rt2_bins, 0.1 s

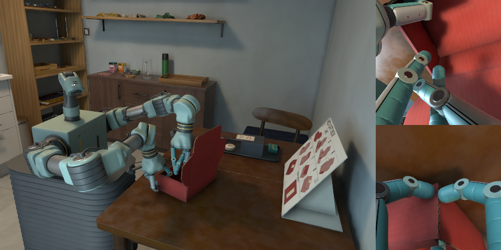R 452 -73 12, 18 14 -97, -15 98 11, 8, tips 0 -14 132, 8 4 128, -12 6 130. L 540 -70 105, -2 -14 -99, 26 96 -14, 30, tips 0 -34 130, 12 -13 155, -16 -8 156. Base. Camera 793 -962 620, -24 91 -34, 96 27 4

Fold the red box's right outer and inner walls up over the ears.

0 128 129 128 128 128 135 255 128 128 128 127 128 127 128 127 128 128 128 128 128 128 128 201 128 128 128 128 128 128 128 128 128 128 128 128
